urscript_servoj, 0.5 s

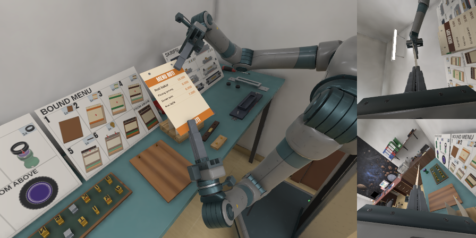R joints 75 -5 -46 86 -83 67 31, 522 300 1195, -26 91 -32, 61 -10 -78, 0. L joints 14 -5 74 131 -64 87 -147, 390 401 1080, 68 -45 58, 61 -10 -79, 0. Torso joints 642. Base. Camera 124 747 1454, 53 -57 -63, -77 -64 -5
servoj([1.3005, -0.0827, -0.7996, 1.4991, -1.4478, 1.1644, 0.5412]) # right
rq_move(255) # right
servoj([0.2453, -0.0818, 1.2971, 2.2921, -1.1160, 1.5135, -2.5678]) # left
rq_move(254) # left
set_torso([0.642])
set_base([0.000, 0.000, 0.0000])

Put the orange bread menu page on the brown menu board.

servoj([1.3002, -0.0840, -0.7989, 1.4945, -1.4456, 1.1658, 0.5409]) # right
rq_move(199) # right
rq_move(255) # left
